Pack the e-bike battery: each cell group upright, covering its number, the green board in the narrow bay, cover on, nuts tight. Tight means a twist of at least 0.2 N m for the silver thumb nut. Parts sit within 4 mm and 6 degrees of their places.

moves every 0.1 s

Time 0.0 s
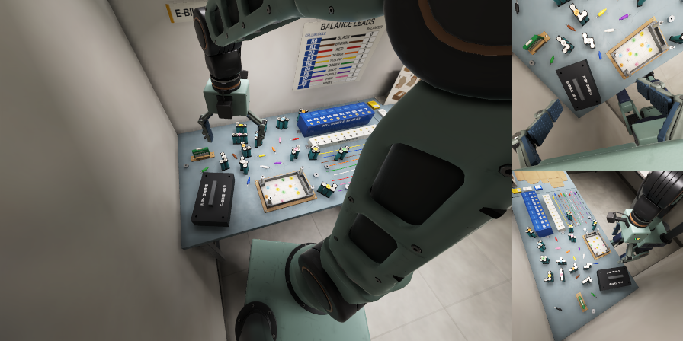C556 R484598343500600500600500490138e527498272

hold
B501498500
B505493500
B510487500
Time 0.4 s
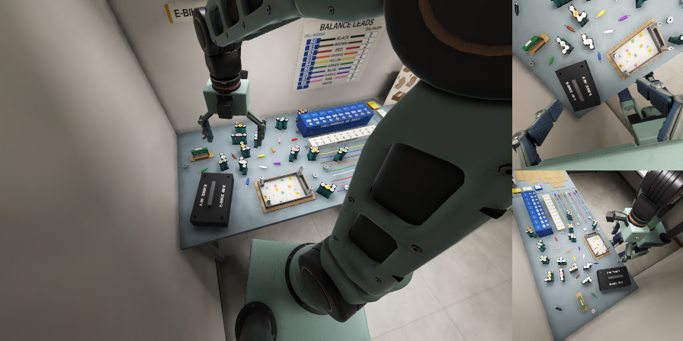C556 R485598343500600500600500490138e528498273

B514480500
B518475500
B521470501
B523468501
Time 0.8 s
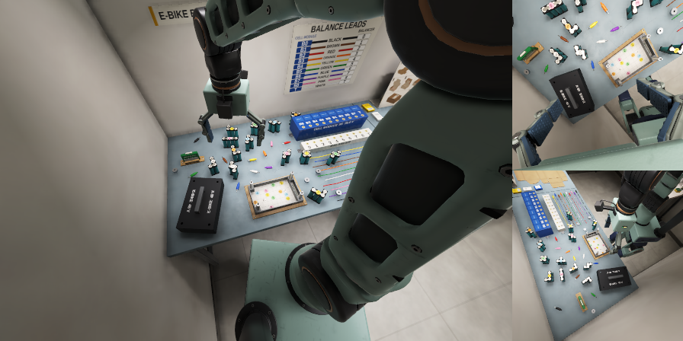C556 R484598343500600500600500490138e525498271

B525466500
B525467500
B523468501
B521470501
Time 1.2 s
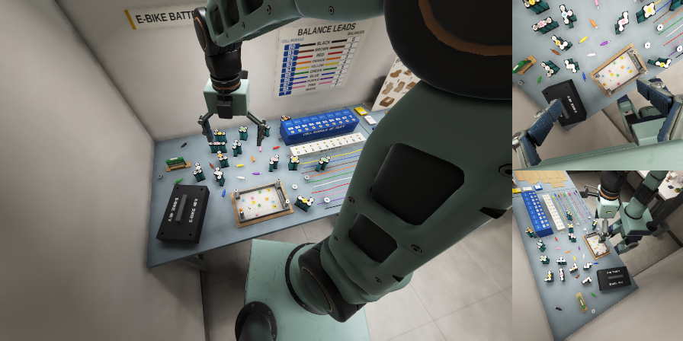C556 R484598343500600500600500490138e525498271

B518474500
B515479500
B511485500
B507491500
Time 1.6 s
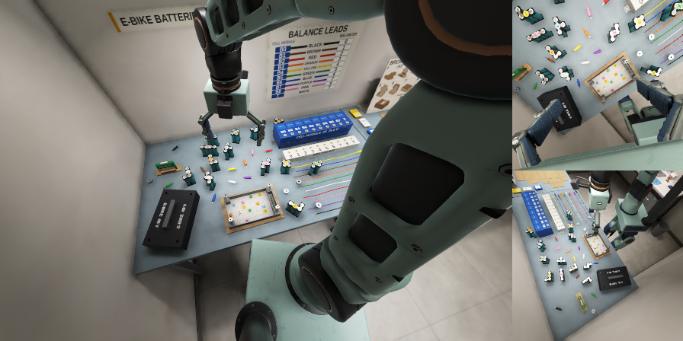C556 R484598343500600500600500490138e527498272

hold
hold
R502503505500499500460 B500500500
R507506513501499500460
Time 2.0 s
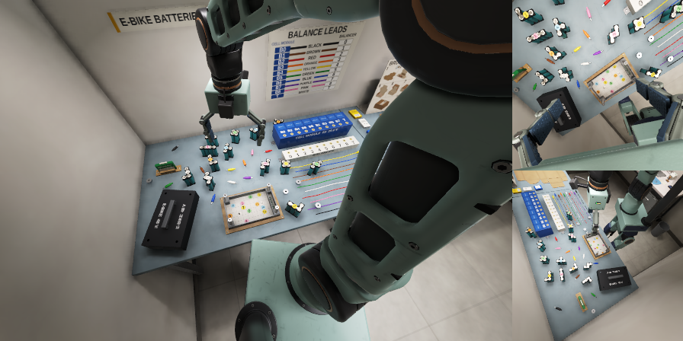C556 R485599344500600500600500491136e527498273

R513512526501498500460
R516517535502495500460
R520522544503493500461
R523524548504493500500
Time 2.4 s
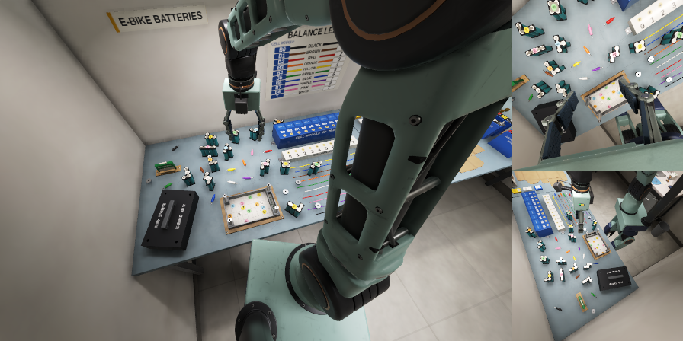C556 R492606358500600502600500497085e525501283

R524524550504492500500
R524524550505490500500
R525524550506489500500
R524524549506490500500
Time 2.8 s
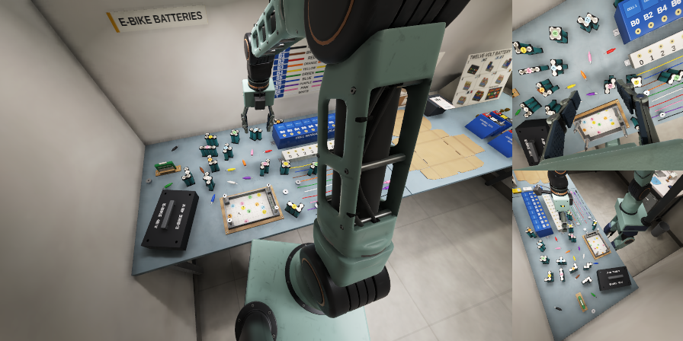C556 R502617379499600508599500511075e524508298

R524524550506490501500
R524524551506489501500
R523524549506489501500
R522524549506489501500
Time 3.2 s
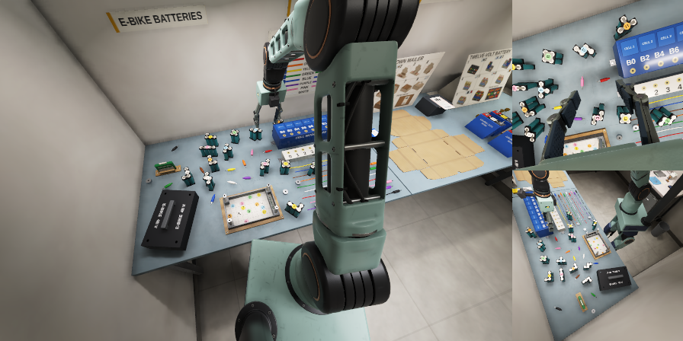C556 R514629404495599515596500529075e528518314

R523524550506490502500
R523524550505490502500
R524523550505491502500
R522523548504492501500
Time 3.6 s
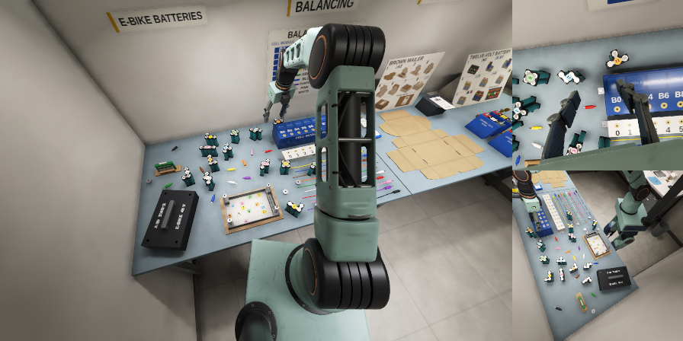C556 R525639425490598520591501542075e536534329

R519522541504494501500
R515521535504495501500
R512520526503497501500
R508520518
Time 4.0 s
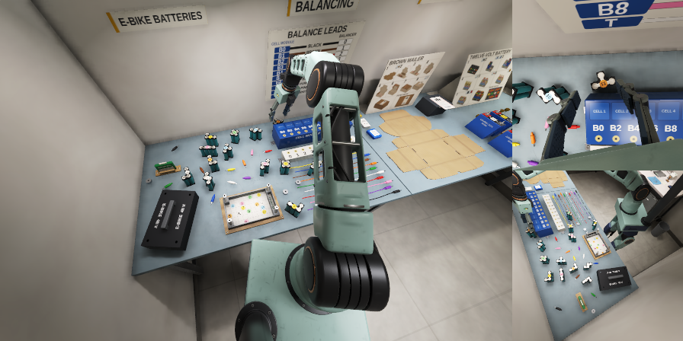C556 R531647438488597522588500548075e541552339

R503517510
R500512503
R499506500
R500502500
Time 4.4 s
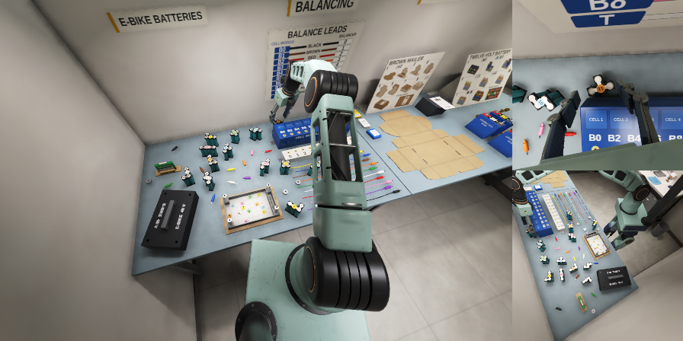C556 R531653440488597523588500548075e542557341

hold
hold
hold
R500504502500499500500
R500509505500498500500
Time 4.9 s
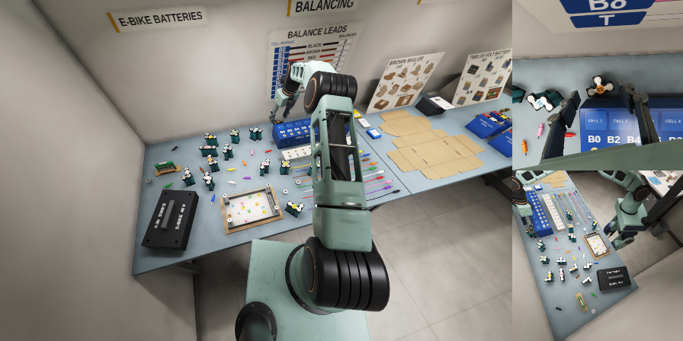C556 R532654441487597523587500549075e542558341

R499515507500498500500
R499517507500498500500
R498515504
R499510503
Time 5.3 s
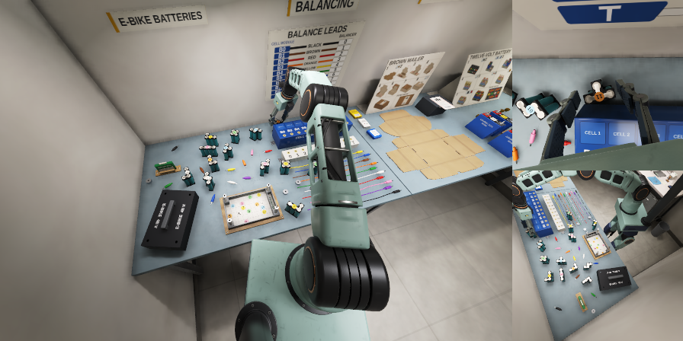C556 R531661443487597522586500551075e541566344

hold
R500501500
R500500500500500500474
hold
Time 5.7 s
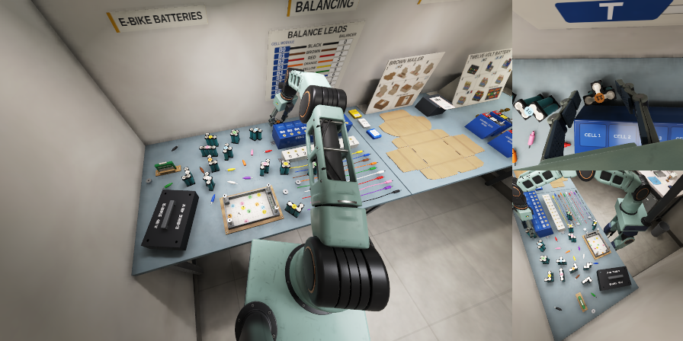C556 R531661443487597522586500551070e541567344

hold
hold
hold
hold
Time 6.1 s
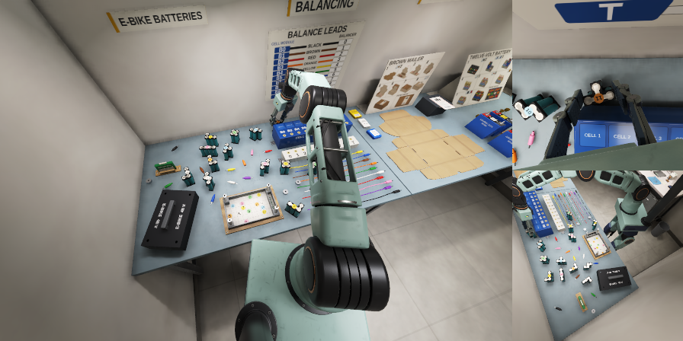C556 R531661443487597522586500551060e541568344

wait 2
R500498500
R500491500e500490500
R500483500e500482500
R501478500e500479500
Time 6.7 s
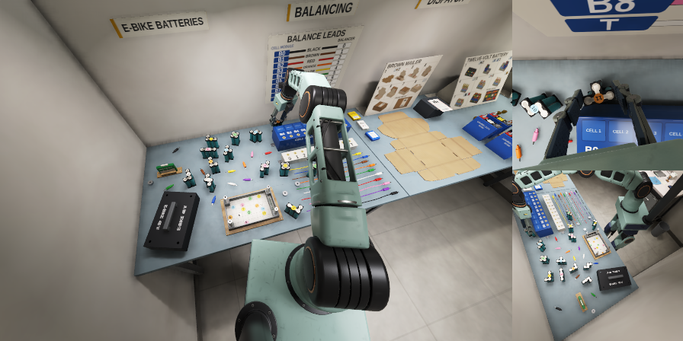C556 R531661443487597522586500551060e541569344

R500483500e500483500
R500490500e500490500
hold
hold
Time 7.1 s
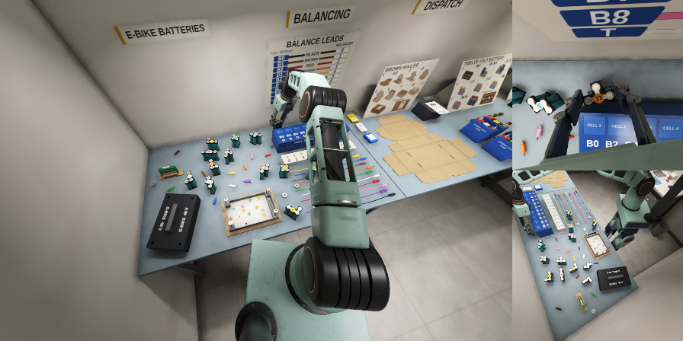C556 R531662443487597522586500551060e541568344

hold
hold
R500492500
R500484500
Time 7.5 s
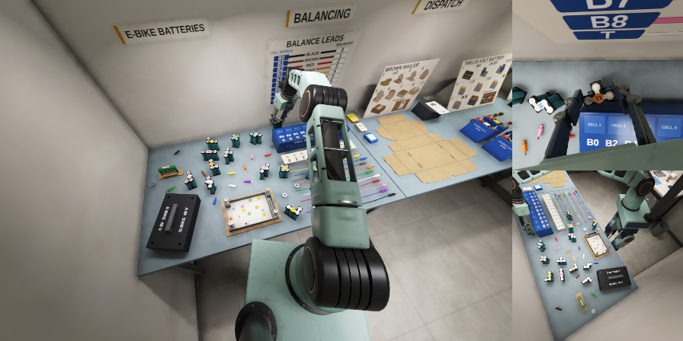C556 R531660443487597522586500551060e541567344

R500472500
R499466498
R497467488500497500500
R493476475500491500500
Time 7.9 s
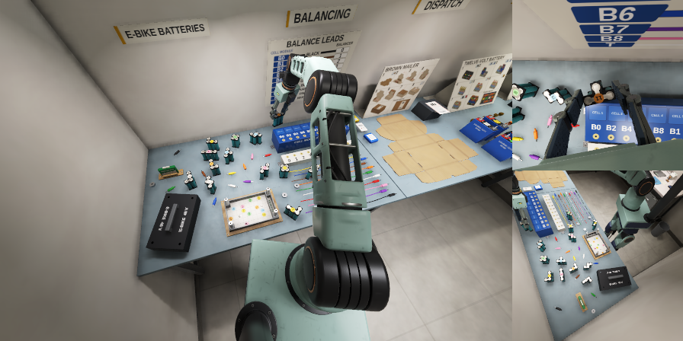C556 R530647440486597522584500554060e541557341

R490485462500482500500
R486493450499473500500
R484498444499467500500
R483500441499462500500
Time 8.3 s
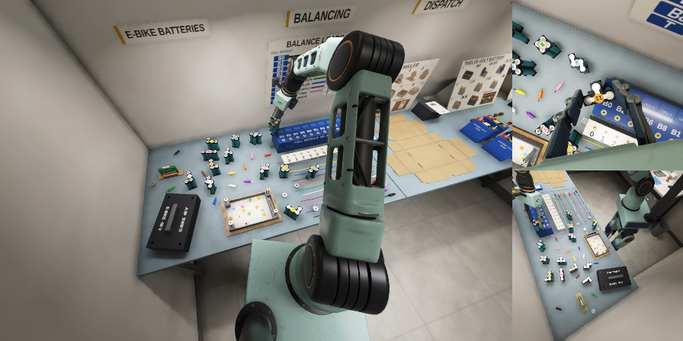C556 R524644418479596515554499584060e547538331

R485500444498460500500
R485500446498459500500
R486500448499458500500
R486500449499458501500
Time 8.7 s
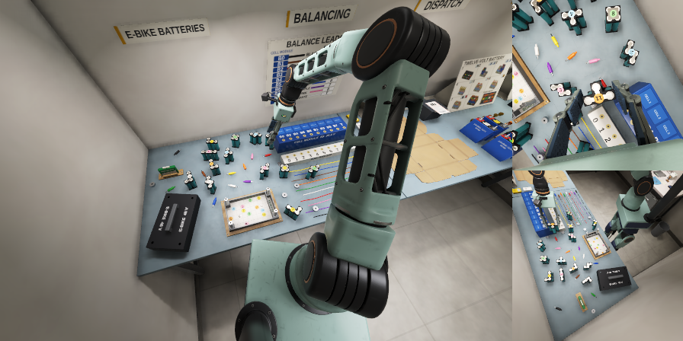C556 R517644395474597500495499600060e554530324

R486500451498459501500
R487500451498459500500
R487500451499458500500
R486500451500458500500
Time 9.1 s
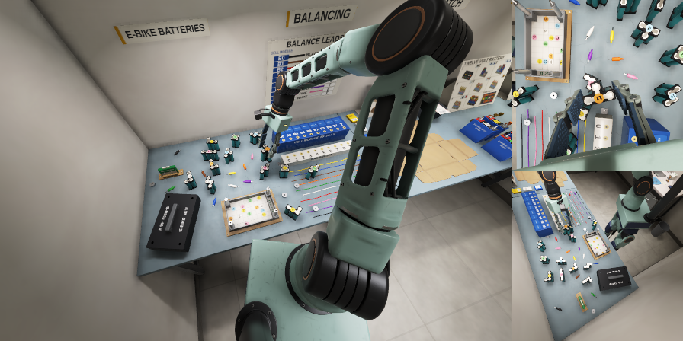C556 R511644373479596484437500578060e556526320

R486500450499459500500
R486499449499459500500
R486499447499460500500
R485499445499460500500
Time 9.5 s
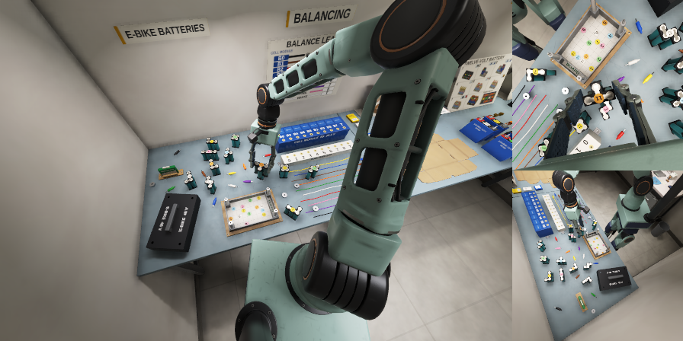C556 R505644350493597475404500527060e554522316

R485500446499464500500
R486500449499468500500
R488500457499475500500
R491501465499481500500
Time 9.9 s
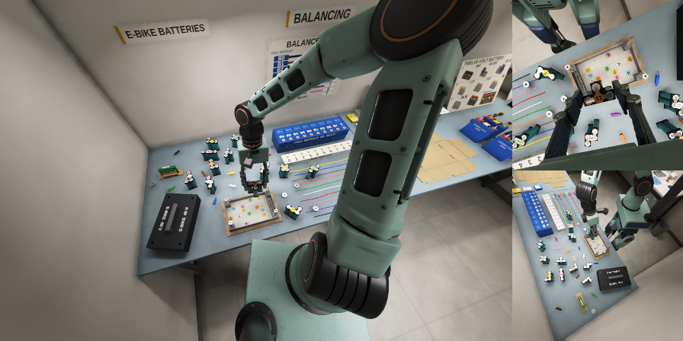C556 R499644330505596474402500482060e549517312

R493505474499488500500
R495508482500493500500
R496510489
R498509494
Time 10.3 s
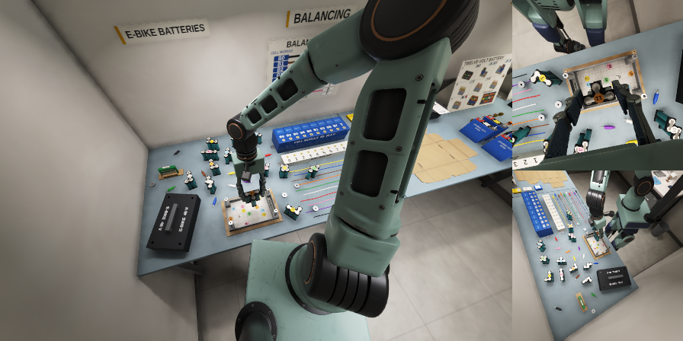C556 R497648323508596475404501473060e546517312

R499505499
R500501500
hold
hold
hold
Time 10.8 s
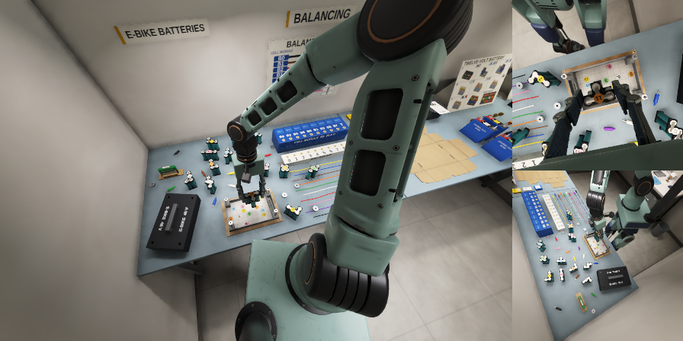C556 R497649322507596474404500473060e545517313

R500504499
R500508499500499501500
R500513499
R500516500
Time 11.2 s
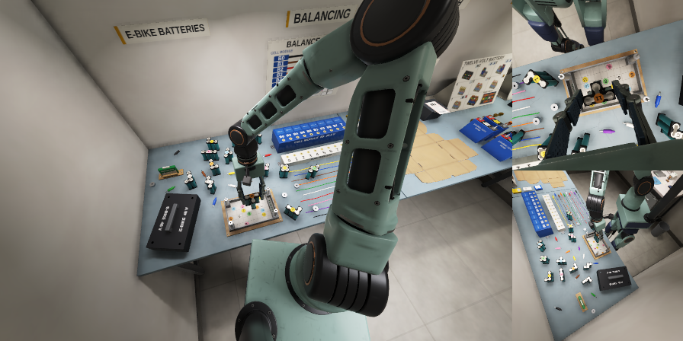C556 R497654322507596474404500472060e545519315

R500519500
R500520500
R500518500
R500516500
